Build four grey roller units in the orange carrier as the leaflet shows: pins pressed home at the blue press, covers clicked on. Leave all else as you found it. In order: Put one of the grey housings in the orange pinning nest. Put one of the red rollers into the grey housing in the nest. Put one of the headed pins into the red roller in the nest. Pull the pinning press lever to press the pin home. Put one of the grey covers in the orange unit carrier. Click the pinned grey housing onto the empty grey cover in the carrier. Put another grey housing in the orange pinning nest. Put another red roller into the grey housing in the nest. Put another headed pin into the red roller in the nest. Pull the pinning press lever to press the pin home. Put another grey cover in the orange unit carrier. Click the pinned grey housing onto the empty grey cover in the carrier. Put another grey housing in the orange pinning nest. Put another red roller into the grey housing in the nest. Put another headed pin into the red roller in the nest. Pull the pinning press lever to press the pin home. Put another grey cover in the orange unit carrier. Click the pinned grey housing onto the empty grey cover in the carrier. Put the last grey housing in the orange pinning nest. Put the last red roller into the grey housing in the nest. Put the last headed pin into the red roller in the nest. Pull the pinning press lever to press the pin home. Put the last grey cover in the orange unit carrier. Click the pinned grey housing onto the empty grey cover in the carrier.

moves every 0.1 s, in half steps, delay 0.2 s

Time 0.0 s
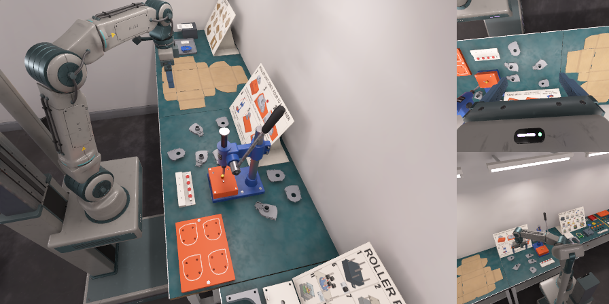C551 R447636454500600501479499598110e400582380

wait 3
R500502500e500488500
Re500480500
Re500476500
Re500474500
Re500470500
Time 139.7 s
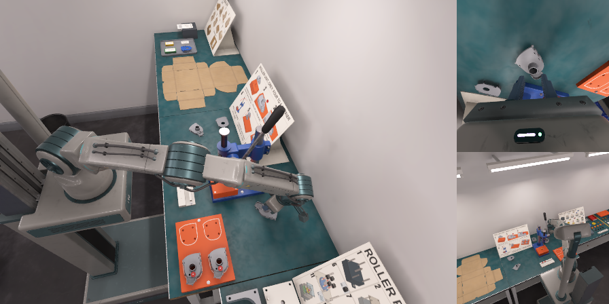C551 R542709357477594525426500433034e477615335

R496520505
R491536507500500500497
R488538508
R491528507
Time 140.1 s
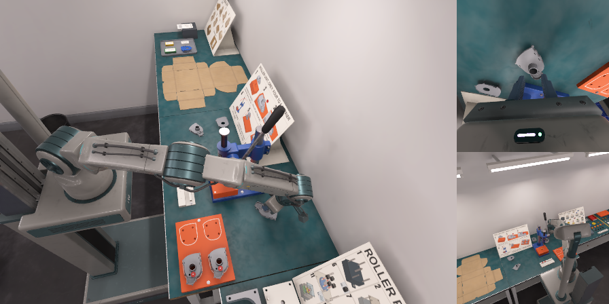C551 R542710357477594526426501433034e477616334

R493516506
hold
hold
R500500500500500500469
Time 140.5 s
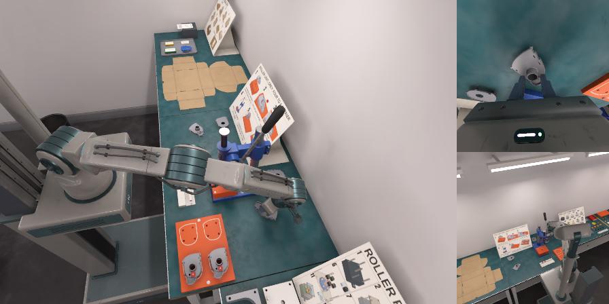C551 R540717359477594526426500433031e477618334

hold
R500500500
hold
hold
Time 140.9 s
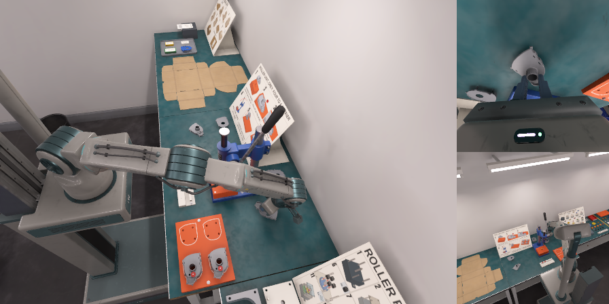C551 R540717359477594526426500433021e477618335

hold
hold
hold
hold
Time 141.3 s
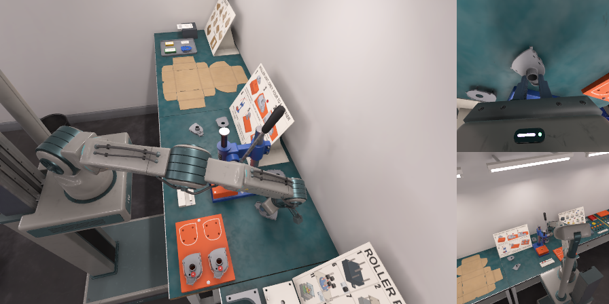C551 R540717359477594526426500433021e477618335

hold
hold
hold
hold
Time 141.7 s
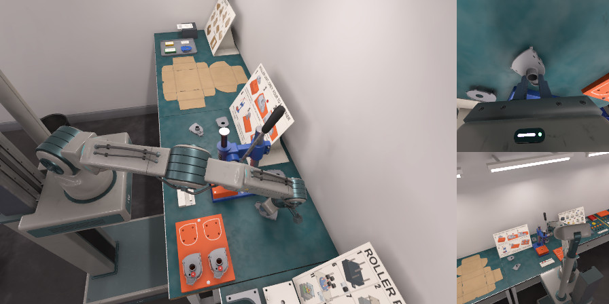C551 R540717359477594526426500433021e477618335

R504472495500502500500
R502442488497506501500
R480418478488526508500
R451410471481548516500
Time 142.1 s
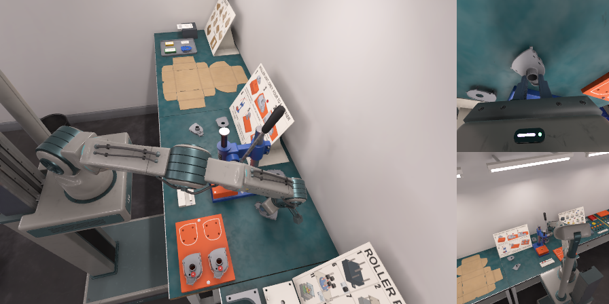C551 R540715359477594526426500433021e477617334

R432406466476564519500
R421406465471572521500
R417412471469576520500
R410418484468576518500
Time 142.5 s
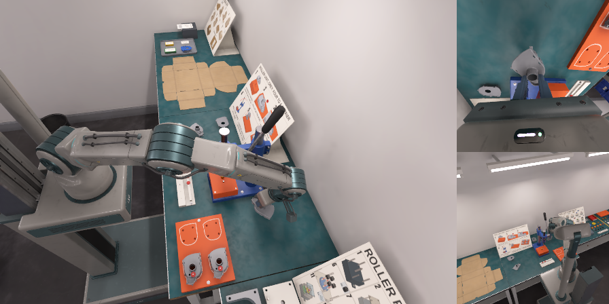C551 R532697353477595521409486460021e470596333

R401428502467576513500
R393436518466576511500
R389448536467572507500
R388460548469568503500
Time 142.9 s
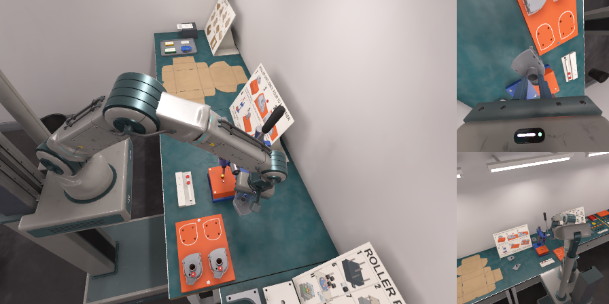C551 R515681349475596514404473512021e455572340

R390470560470564500500
R392478567471562498500
R398490575472564496500
R405498578471566491500
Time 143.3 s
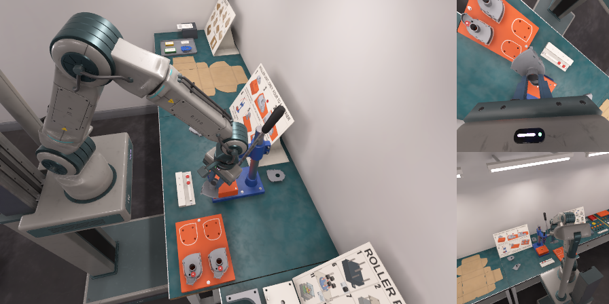C551 R489670359478597503430482569021e437554354

R421510580473570488500
R438522581472576483500
R462536580475578482500
R483546575476578478500
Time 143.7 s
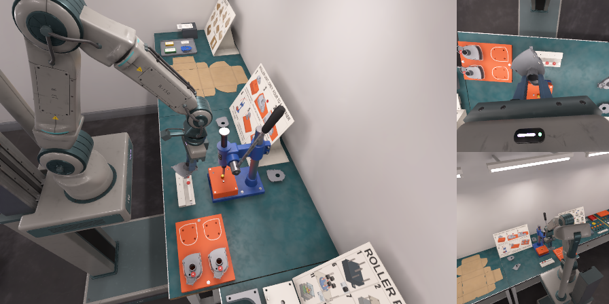C551 R469670375484598492471503596021e422547366

R501556571479578475500
R515562568481578472500
R530568564483578470500
R540574564486578469500
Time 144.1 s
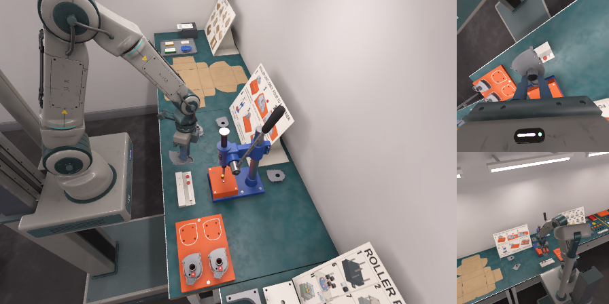C551 R463678390490598483522519596021e424550380

R543576563487578465500
R542578560488576464500
R537578554491566467500
R533578544494554470500
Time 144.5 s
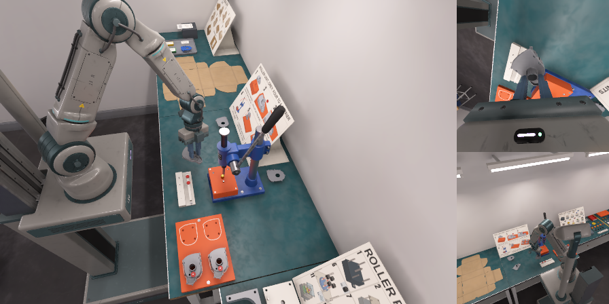C551 R470693404499597474575518564021e431563404

R521568525498532482500
R508554507500512494500
R503536499
R501524498
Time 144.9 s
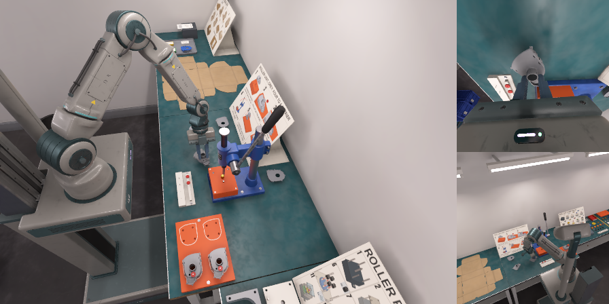C551 R477710415507594467597501524021e432580424

R498512499
hold
R500500500
hold
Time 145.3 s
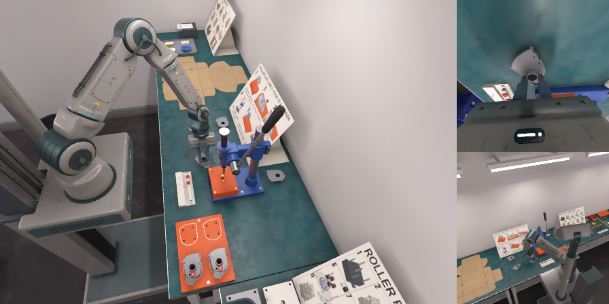C551 R478717415507594467598500521021e434584427

hold
R500500500500500500514
hold
hold
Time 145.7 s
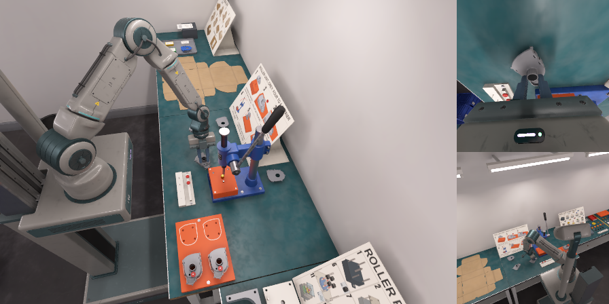C551 R478717415507594467598500521021e434584427

hold
hold
hold
R502492501497494497500
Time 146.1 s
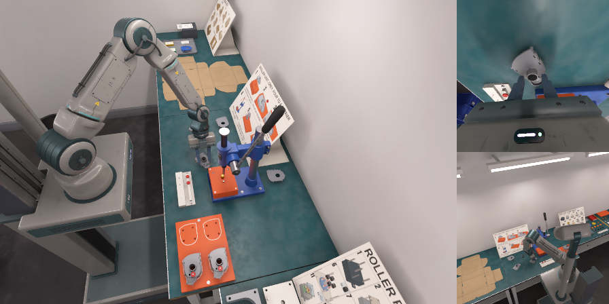C551 R478717415507594467598500521035e434584427

R502488501492484493500
R501492503481464487500
R504498501470448483500
R505498504465444480500
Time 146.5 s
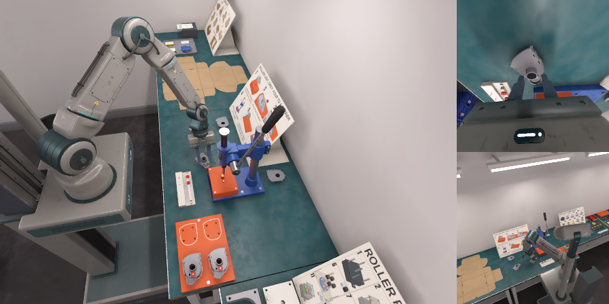C551 R478716415511593465596498527035e430584429

R505498504464452482496
R504504501474468488500
R504512501486482493500
R503510499492492497500
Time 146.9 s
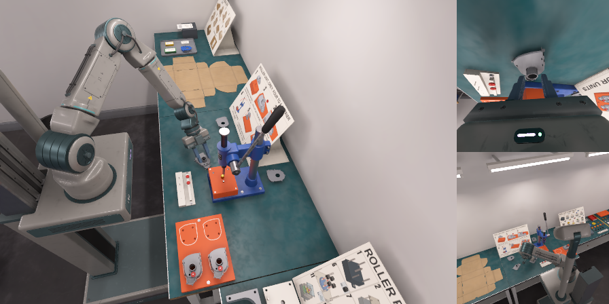C551 R479716416535582455582497557035e409595444

R500504500496498499468
R498500499500500500500e505498498
hold
hold
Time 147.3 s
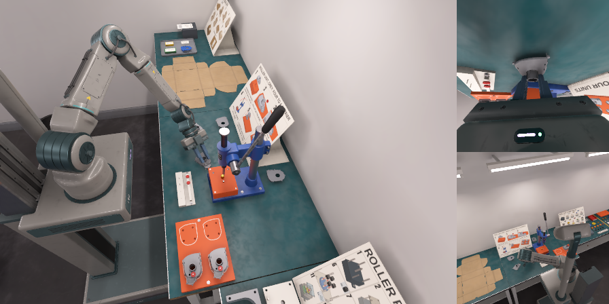C551 R479717416544575451574500567022e404600448

hold
hold
hold
hold
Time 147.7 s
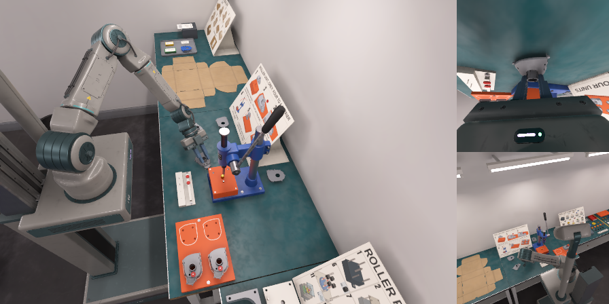C551 R479717416544576451574500567021e405600447

hold
R493476508
R491448514500502500500
R505424504504512501500
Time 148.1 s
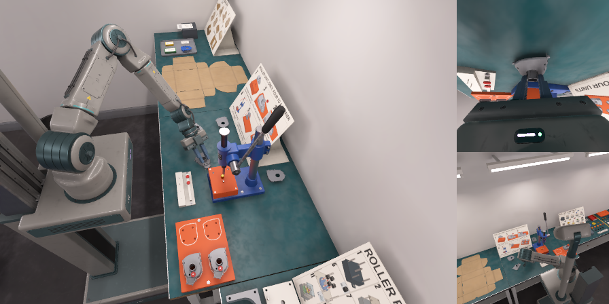C551 R479717416544576451574500567021e405600447

R525414486506526502500
R551418461504542500500
R566430443501554498500
R569454428498556499500
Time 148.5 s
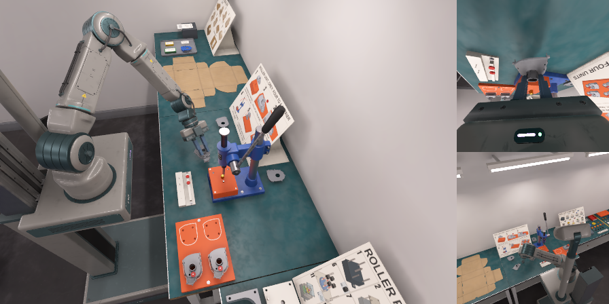C551 R480703417539577449580499560021e406586440

R561476420495548502500
R538496431495528502500
R518508451496510500500
R505508474
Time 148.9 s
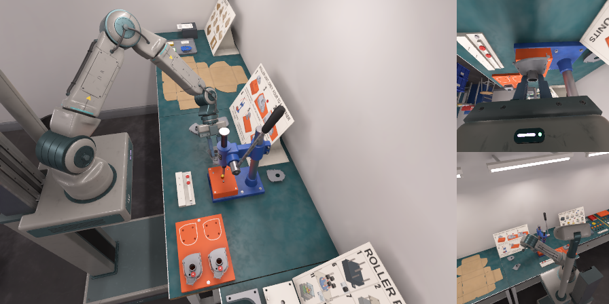C551 R494692402517577438597500525021e424584432

R503504492
hold
hold
hold
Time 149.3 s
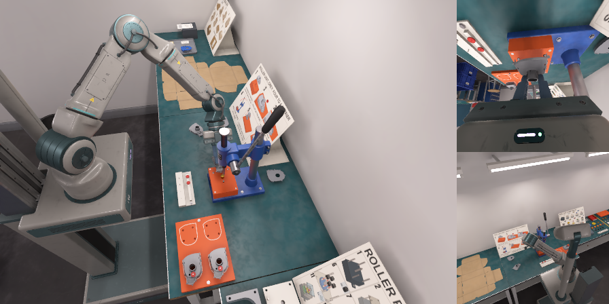C551 R496693396513575436598500521021e428586431

R504510482501500503500e516500491
R507520464e526504486
R509518452
R508514454
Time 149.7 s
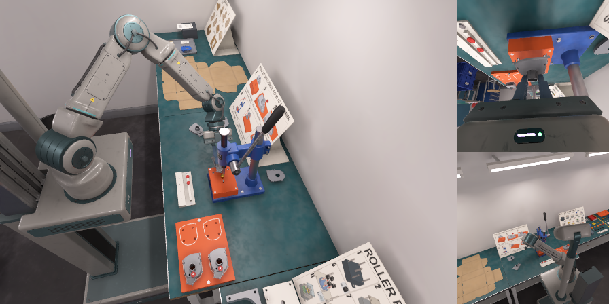C551 R497694395513575436598501521021e429586431

R506518466499500502500
R503528480499500502500
R502526494
R500518500
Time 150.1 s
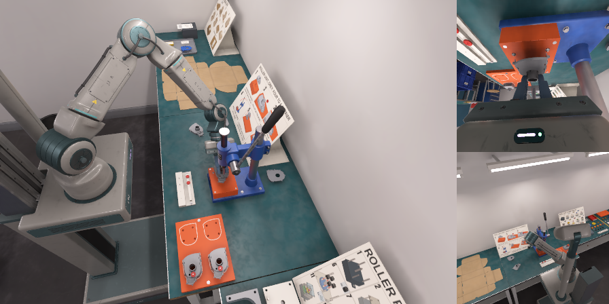C551 R499697386513576436598501521021e434588429

hold
hold
R500500500
hold
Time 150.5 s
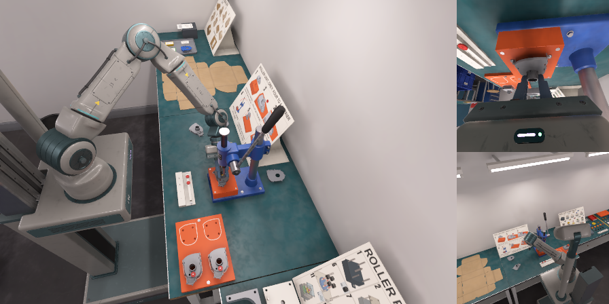C551 R499702385512576436598502521021e436591430

hold
R500500500500500500513
hold
hold
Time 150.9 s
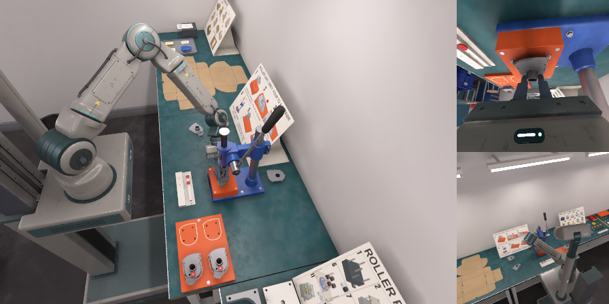C551 R499702385512576436598502521021e436591430

hold
hold
hold
hold
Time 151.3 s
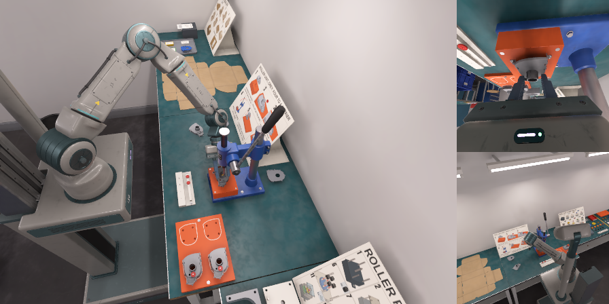C551 R499702385512576436598502521034e436591430

hold
hold
hold
hold
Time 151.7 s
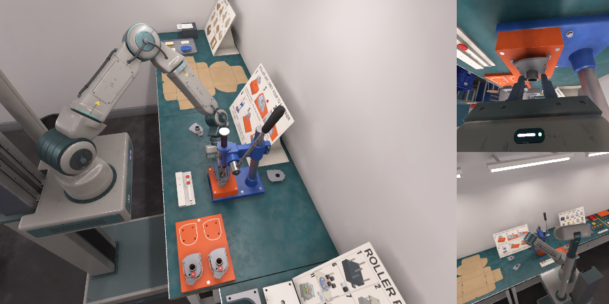C551 R499702385512576436598502521034e436591430

R494482521
R485464541504500501497
R455452545518500504500
R426450539533502508497
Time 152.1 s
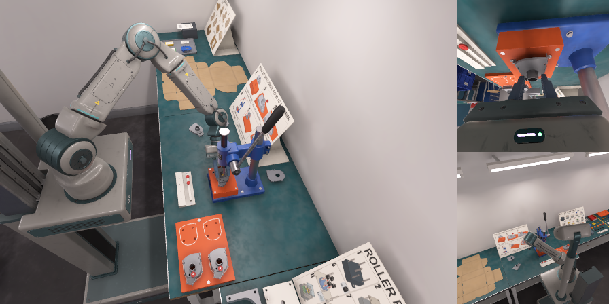C551 R499702385512576436598502521034e434590430

R404452524549506512500
R393462514560508516500
R404480494566512518500e495400353
R424496476568516519496e515434361
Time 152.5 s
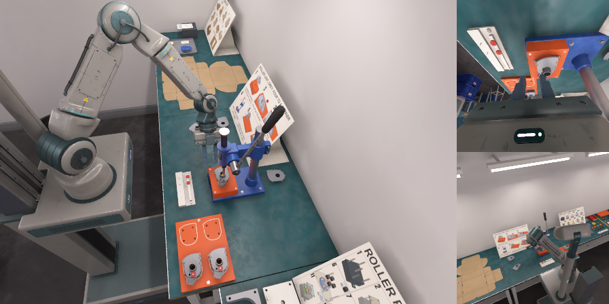C551 R484691395507589454598502520028e426570418

R442508466564518517500e533462371
R456512462560520518500e546486387
R461516460557520519500e558506402
R468522460562518517500e575526413
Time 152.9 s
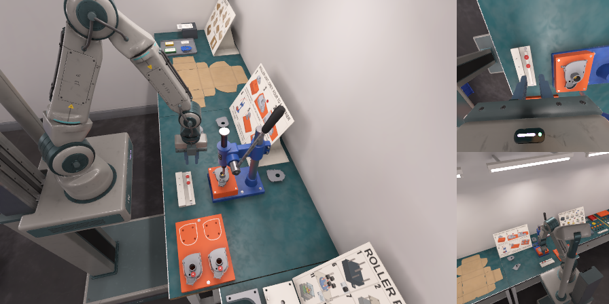C551 R467689391493600500599507512024e428554389

R472530460567518514500e597552410
R485540465573518506500e614580387
R498552476575518494500e620612359
R511560487571518481500e609636349
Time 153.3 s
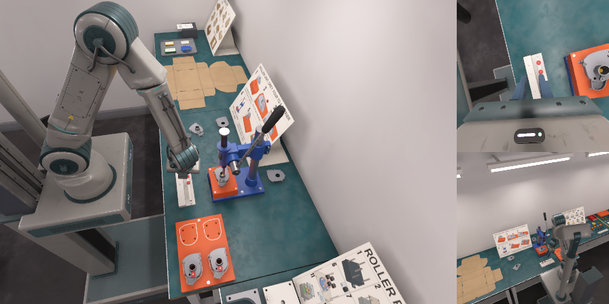C551 R461693383484591539599515505024e444559369

R517564500562516476500
R515562510546512479500
R508554518523506489500
R502538518
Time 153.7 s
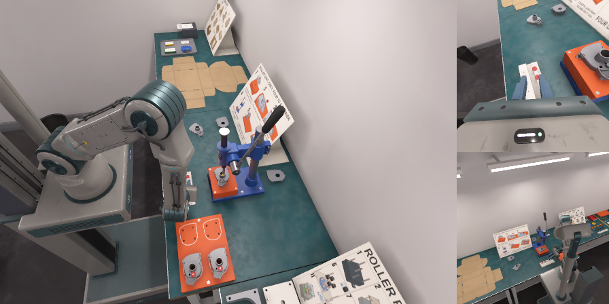C551 R462706379498556583600505499024e466586340

R500518513
hold
R498500499
hold
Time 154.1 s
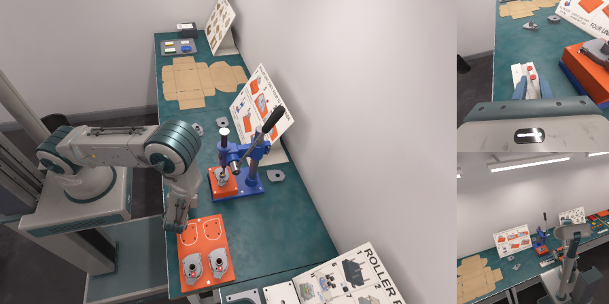C551 R463714382503547588600500497024e471599334

hold
hold
hold
R500508513500500500497
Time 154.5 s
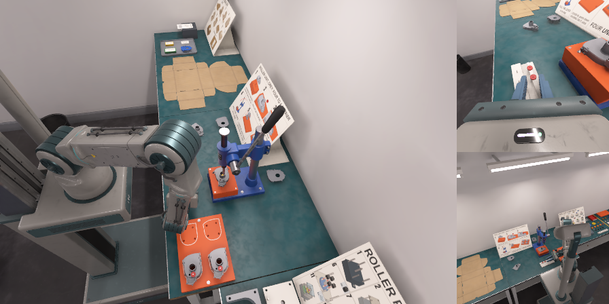C551 R463714382503547588600500497024e471599334

R502516524
R503516527
R501510522
R500504513
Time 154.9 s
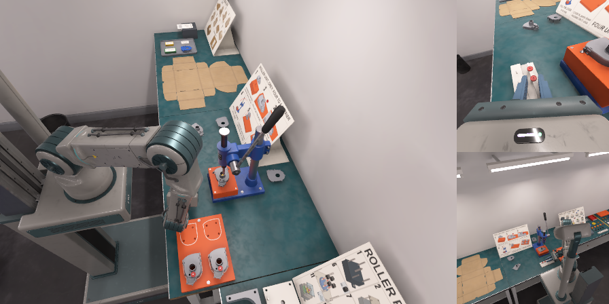C551 R463716385503547588600500497021e472601335

hold
hold
R501500498500500500479
hold
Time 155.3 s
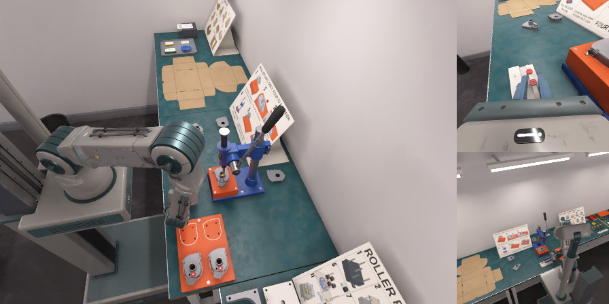C551 R463717388503547588600500497021e473602336

hold
hold
hold
hold
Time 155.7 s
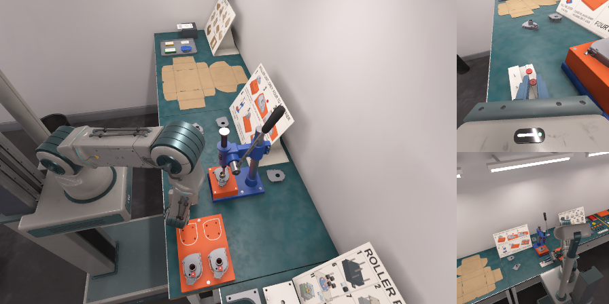C551 R463717388503547588600500497014e473602336

hold
hold
hold
hold
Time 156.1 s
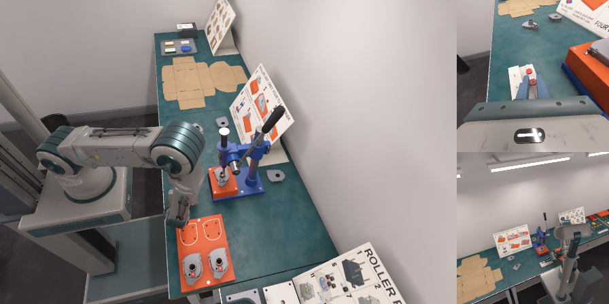C551 R463717388503547588600500497014e473602336

hold
R501478498
R507454492
R529440474
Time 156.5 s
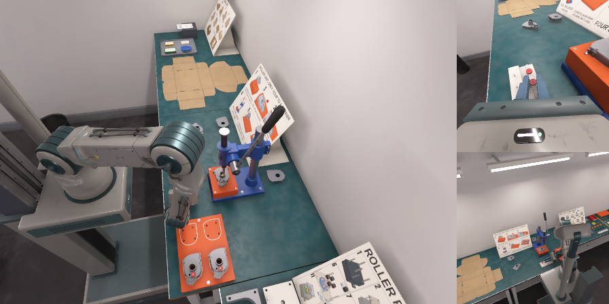C551 R463717388503547588600500497014e473602336

R551438455502500501500
R572448439
R584462433
R596474442
